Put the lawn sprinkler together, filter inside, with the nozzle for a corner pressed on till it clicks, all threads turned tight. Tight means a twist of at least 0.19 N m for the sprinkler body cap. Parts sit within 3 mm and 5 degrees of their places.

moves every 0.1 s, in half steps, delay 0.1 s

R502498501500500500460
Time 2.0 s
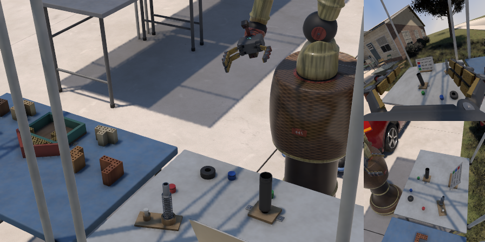C531 R542713711476507403407528525132e592609769

R501498498503496503460
R496500491506490508460
R489504478512478516500
R480508466518466524460
R474510458523456531460
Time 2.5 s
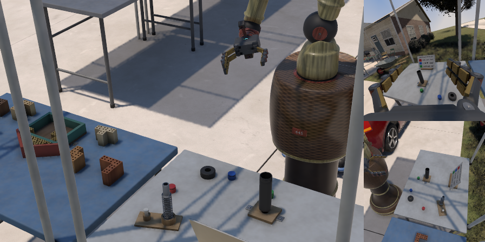C531 R541714707486512402403518516120e590609768

R474512453526452534460
R472512451525448538460
R474512451522446539460
R472512453518446540460
R472512453517444542464
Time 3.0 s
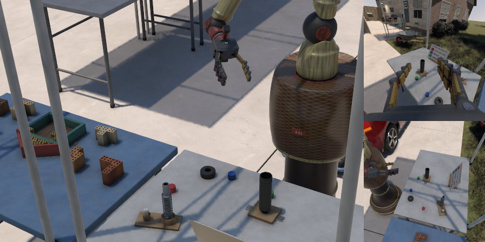C531 R533718694525534409406487469074e580611761

R472512451515442544500
R473512449511438544500
R471514448509436544500
R469514448507434543500
R467514447504432545500
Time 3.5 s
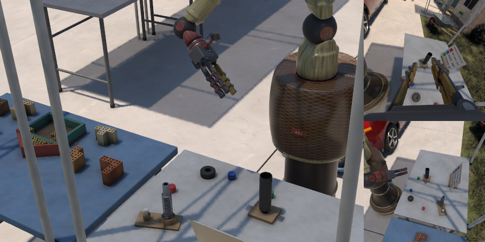C531 R524723681551559437449463423043e568615749

R467514447502430544500
R467514447502426544500
R465516445500422544500
R464516444498420543500
R464516444497416541500
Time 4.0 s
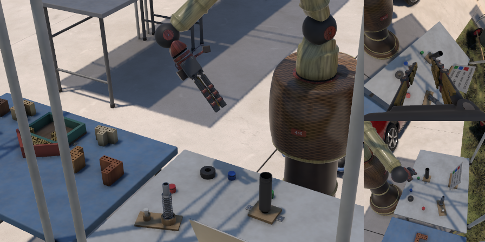C531 R514728666554581477526458413043e559623731

R462516444496412538500
R460518441496410538500
R458518441496408536500
R460518441498404537500
R458520441499400535500
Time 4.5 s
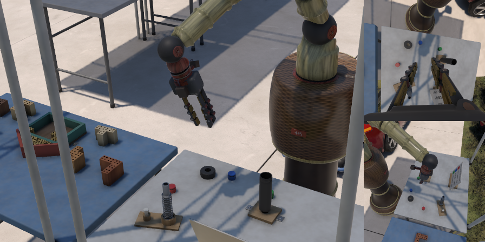C531 R502733650528595510591477466043e557632711

R458520441499398533500
R456522442501398534500
R456522442503396534500
R457526445505396533500
R459528447506396531500
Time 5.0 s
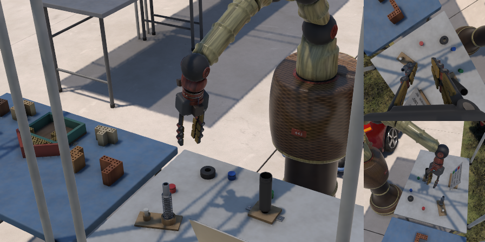C531 R490739633484597518583504556043e564636699

R460532450508396529500
R461534454510396532500
R463538461512400532500
R467540468512404532500
R475534477511422526500
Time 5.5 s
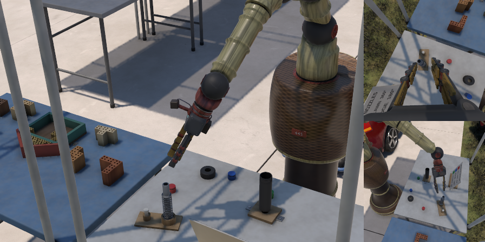C531 R480748619450587495502507600043e569637697

R485526487507446519500
R493514496503472511500
R499506504499490504500
R500498506
hold
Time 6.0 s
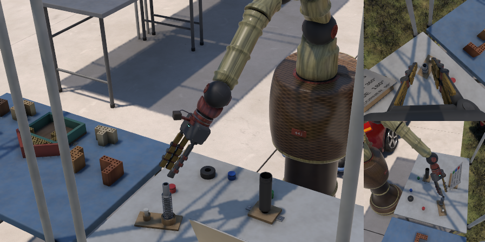C531 R477753615444581480467500594043e569639699

hold
hold
hold
R500494506
hold
hold
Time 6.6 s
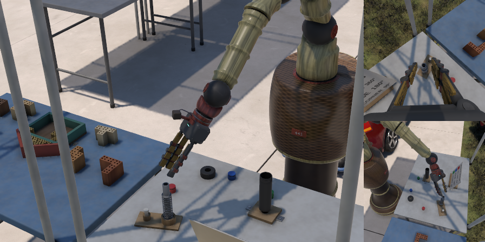C531 R476753616444581481467500595043e569639699

hold
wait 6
R504496501
hold
hold
hold
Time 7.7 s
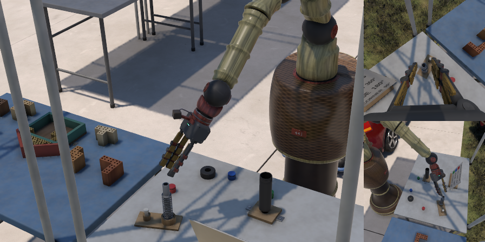C531 R477753616444581481467500595043e569638699

R498506501
R494516498
R491534495
R488542490500500500488
R490544493
R491534495
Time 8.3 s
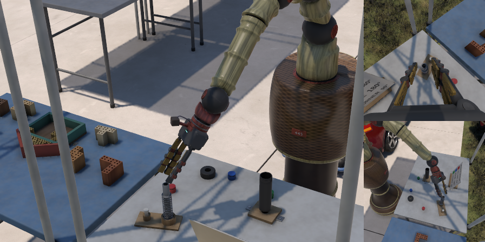C531 R475760615445581481467500595043e566643697

R496520499
R498508501
hold
R501498502
R502496501500500500480
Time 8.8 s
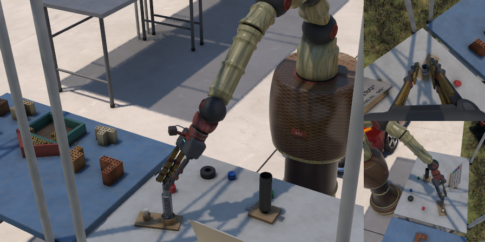C531 R473766614445581481467500595031e564648695

hold
hold
hold
hold
hold
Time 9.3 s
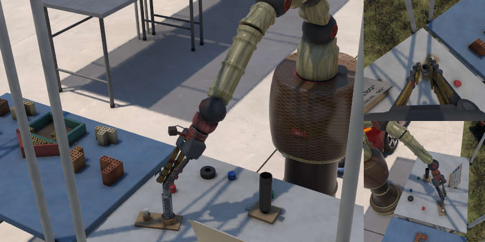C531 R473766614445581481467500595021e564648695

hold
hold
R501486502
R501474502
R501454502
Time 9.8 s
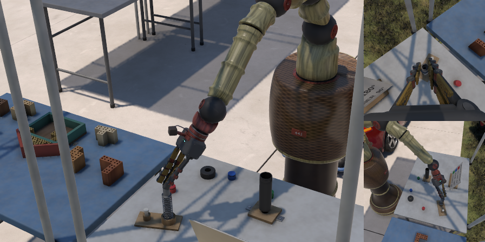C531 R473766614445581481467500595020e564648695

R503440503
R508426502500498500500
R516420500500496500500
R538422504502492499500
R561426504502488499500
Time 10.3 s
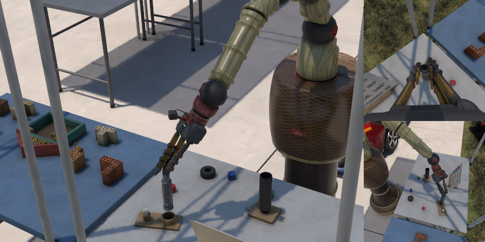C531 R474750614445581480466500594020e568638699

R586436505500486500500
R602446507500486500500
R612456508501484498500
R614462507501484498500
R616470507501486498500
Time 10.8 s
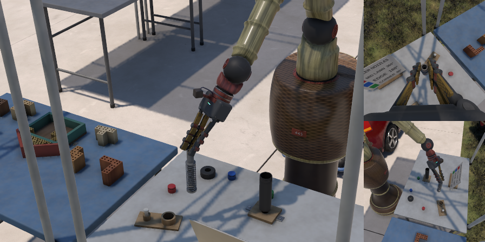C531 R497734615447581473455500589020e582622708

R616472509501486498500
R616470509501486498500
R614472509501486498500
R610472508502486499500
R600476507501486498500
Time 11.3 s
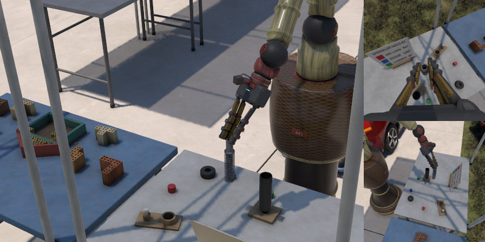C531 R527727617451581467444500583020e598612719

R573482506501490498500
R546490505501494498500
R522496504
Re504514507
hold
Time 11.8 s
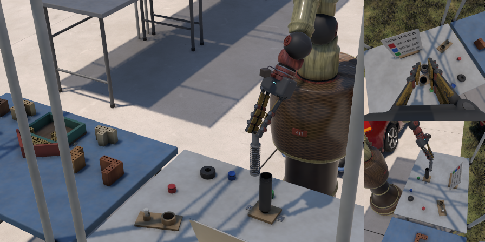C531 R544723618454581464437499578020e605608725

hold
hold
hold
hold
hold
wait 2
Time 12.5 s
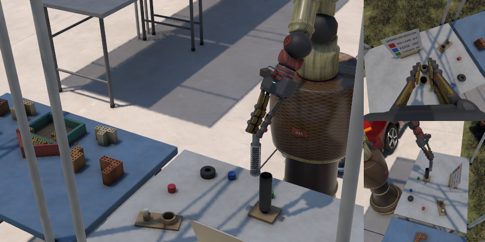C531 R544723618454581464437500578020e605609726

hold
R499496504
R497496503
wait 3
R508498508
R519500514
R531502517
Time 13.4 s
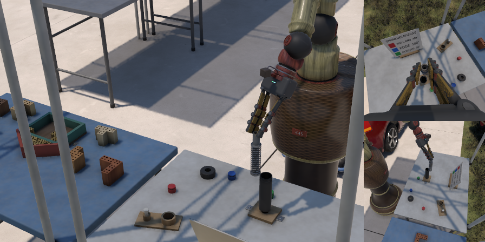C531 R545723618454581464437500578020e605609726

R536502518
R531504517
R521508514
R512512508
R505512504
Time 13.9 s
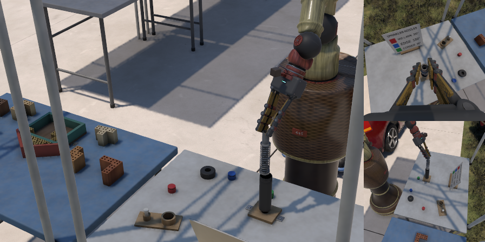C531 R552725622454581464437500578020e608609730

R499514504
R499514504
R499514504
R501518504
R499522504
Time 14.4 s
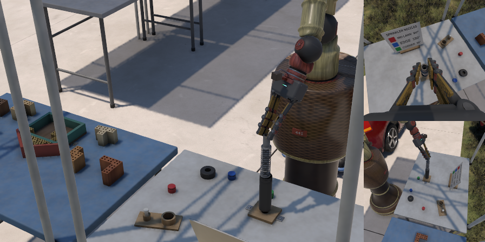C531 R553728622454581464437499578020e608610728

R496526505
R496526505
hold
hold
hold
R495516509
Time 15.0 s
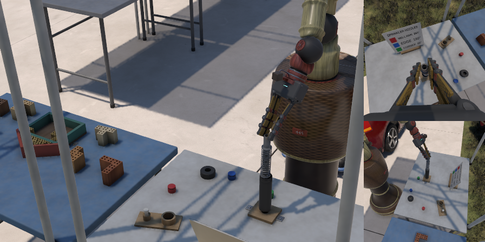C531 R553728621454580463437500578021e608611728

R495508509
R493490504
R486472498
R477462487
R470468481
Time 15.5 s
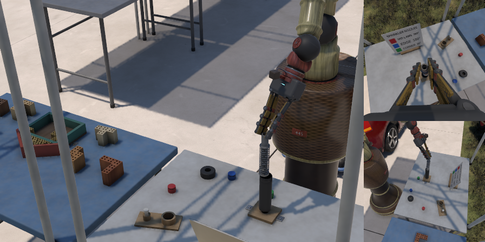C531 R551725620455581464437500578021e608609728

R470486481
R475496485
R487500494
R496496501
hold
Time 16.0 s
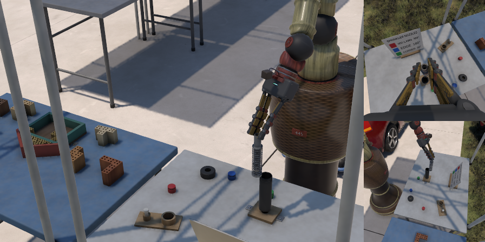C531 R545724616455582464437500578021e605609724

hold
hold
hold
hold
hold
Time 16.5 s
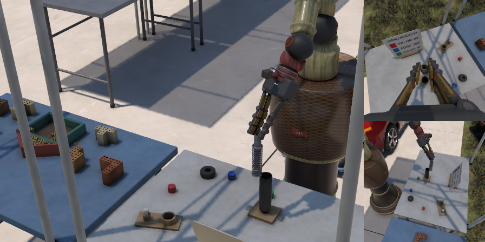C531 R545723616454581464437500578021e605609724

hold
R508498510498500499500
R516500517
R527502524496498501500
R532504527
R528504524498500499500
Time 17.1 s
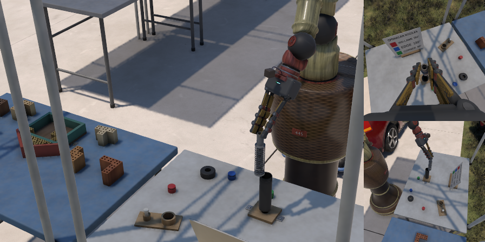C531 R548724618455581462437501578021e607609728

R517508519
R508510510
R503514505
R501514504
R501514504
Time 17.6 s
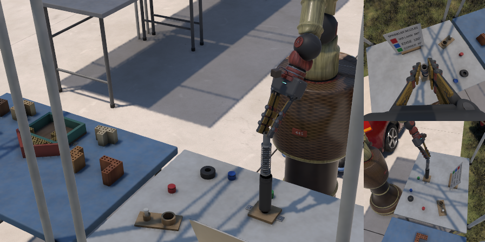C531 R553727622455581462437501578021e608609730

R501514504
R499516504
R499516504
R499514504
hold
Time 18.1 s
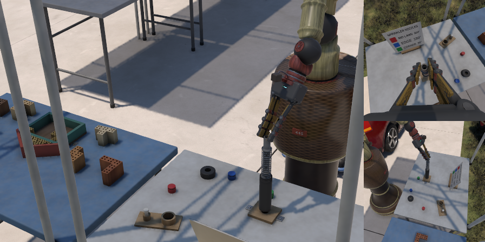C531 R553730622455580461437502578021e608611729

hold
hold
R498518506
R498530506
R498548506
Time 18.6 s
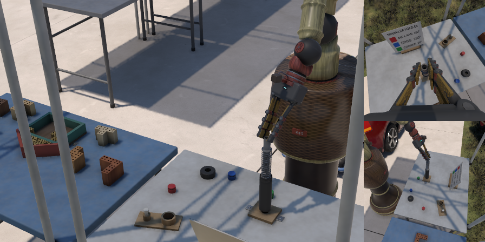C531 R553731622455580461437502578021e608611728

R498562506
R498574506
R498578506
R498580506
R498578506
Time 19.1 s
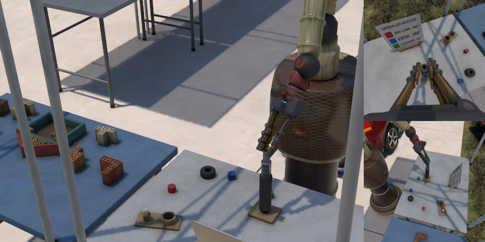C531 R553744622455580461437502578021e606619723

R498572506
R498562506
R498550506
R498538506
R498528506
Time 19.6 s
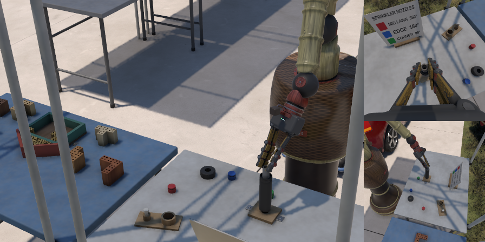C531 R553759622455580462437502578020e605629718

R498520506
R498520506
hold
hold
R498514506
R498510506
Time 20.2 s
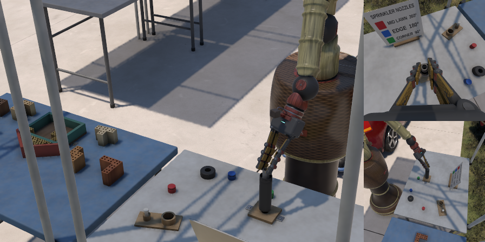C531 R553761622454580461437502578020e605630718

R498504506
R498500506501500498522
R498498506
hold
hold
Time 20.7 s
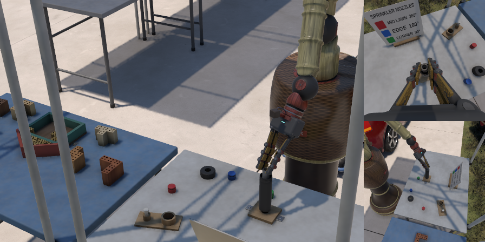C531 R553761622455580461437502578020e605629719

hold
hold
hold
hold
hold
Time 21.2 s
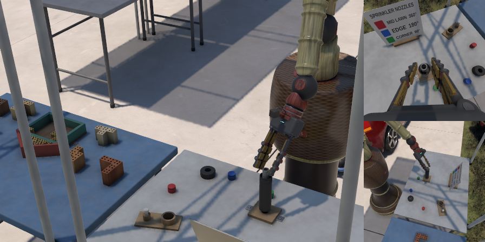C531 R553761622455581462437502578043e605629719

hold
R503486505
R506472510500500500534
R504454522501502496500e506474524
R495446540503506488500
R473460561507510481500
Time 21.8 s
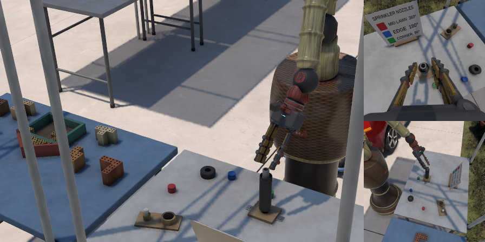C531 R554755625456581462438503578044e606626722

R449488579511514474500
R430522587514516473500
R422540588513516475500
R419552592513514477500
R419554590512514478500
